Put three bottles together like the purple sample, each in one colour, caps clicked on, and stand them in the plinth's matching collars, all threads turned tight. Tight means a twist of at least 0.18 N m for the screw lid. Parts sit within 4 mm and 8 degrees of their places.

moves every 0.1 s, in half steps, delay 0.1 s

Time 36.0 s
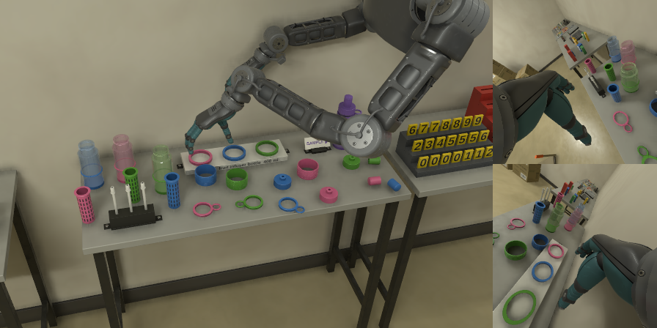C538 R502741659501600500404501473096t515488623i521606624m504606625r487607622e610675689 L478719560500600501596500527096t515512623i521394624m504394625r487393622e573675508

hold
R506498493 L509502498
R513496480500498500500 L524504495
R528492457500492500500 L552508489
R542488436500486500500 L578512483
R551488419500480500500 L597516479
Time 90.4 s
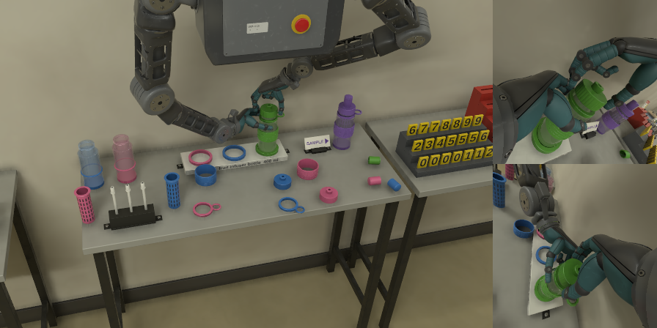C538 R522751652501600504403500523072t515503624i524590625m506590625r490540565e623661628 L522763653594530513514500401060t515491625i523416625m506416626r490458556e438689574

R501498502498440500500
R501498504500442500500
R501500504500446500500
R499500504498450500500t500505500i500495500m500495500
R500498502498458500500
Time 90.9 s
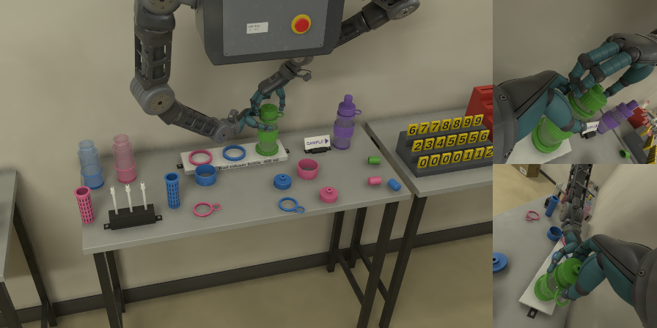C538 R523751652499600504405500470072t515503624i524590625m506590625r490540565e616647649 L522763653594530513514500401060t515491625i524416625m506415626r490457556e438689574

R498498500500470502500i500495500m500495500e485500511
Rt500504500i500495500m500495500
R500500500500496500500t500504500i500495500m500495500
Rt500504500i500495500m500495500
Rt500504500i500495500m500495500
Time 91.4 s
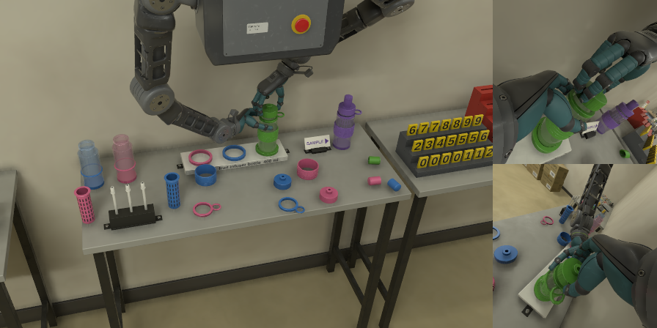C538 R522750652498600503412499453057t515510624i524582626m506582625r490540565e612646652 L522763653594530513514500401060t515491625i524416625m506415626r490457556e438689574

Rt500502500i499499500m500499500
R500500500500502500500t500509499i499497499m500497499r500500499
R500500500500510500500t501515498i499494499m500494498r500500497
R500500500500522498500t501516498i499492499m500493498
R500500500500536498500t501517498i499491499m500491498r500500497e515500489
R500500500500548500500m500491499r500500497e530516468
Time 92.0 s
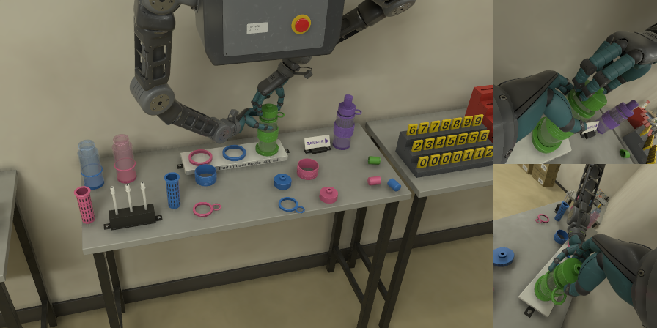C538 R522751653499600504405501468054t515512624i524580625m506581625r490540562e614646651 L522763653594530513513500401060t515491625i524416625m506415626r490457556e438689574

R499500498500554502500e541538440
R499500498500556500500r500500497
R500500500500558500500
R500502500500564500500t503517498r500501497
R500502500500570500500
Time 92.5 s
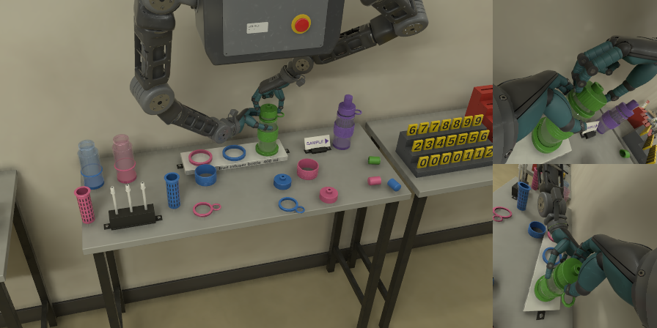C538 R522751652500600503401500515053t514512624i524580625m506580625r490540559e622655637 L522763653594530513513500401060t515491625i524416625m506416626r490457556e438688574

R500500500500574500500
R500500500502580499500r500501499
R500502500502582499500
R498502500500582500500
R500500500500582500500t501517498r500501499e447556420
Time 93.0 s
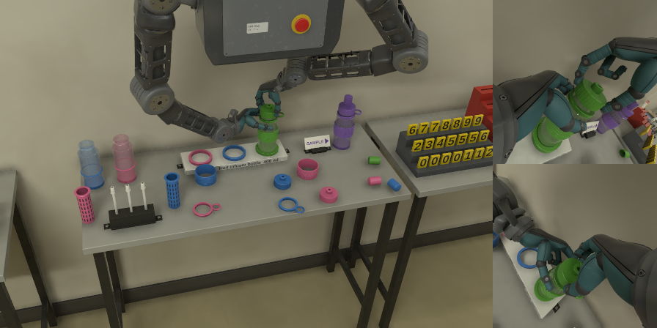C538 R522750653502600503435499576053t515512624i524580625m506580625r490542556e621671611 L522763653594530513513500401060t515491625i524416625m506415626r490457556e438688574

R500500498500584498500
R498502500500584498500
R498502500500582498500e415542443
R500502500500582498500
R500502500498582500500
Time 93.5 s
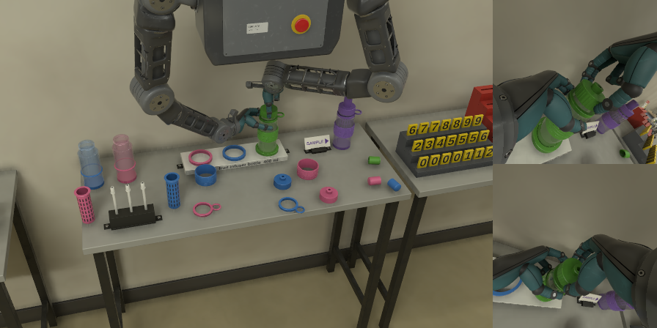C538 R522750653504600501515498599053t515512624i524580625m506580625r490543555e598686589 L522763653594530513513500401060t515491625i524416625m506415626r490457556e438689574

R499502498498580500500e405524474
R498502500500580498500e410518491
R498500500500578498500
R498500500498574500500
R500502500498560500500
